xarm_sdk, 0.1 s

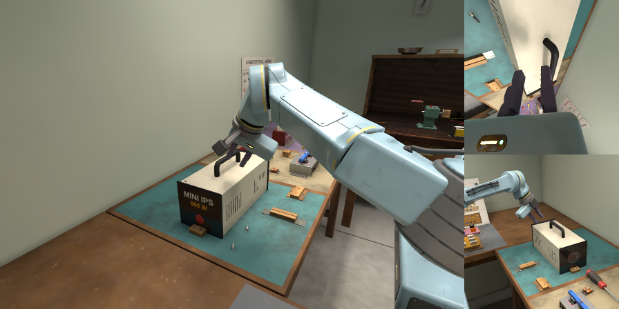R 564 211 988, 51 -16 -85, 85 24 46, 25. Camera 276 684 1209, 48 -79 -37, -86 -52 -1
arm.set_servo_cartesian([564.0, 210.7, 988.5, 151.3, 15.1, 97.7])
arm.set_gripper_position(299)

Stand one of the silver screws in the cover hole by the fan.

arm.set_servo_cartesian([541.9, 256.7, 987.9, 162.3, 25.8, 105.6])
arm.set_gripper_position(216)
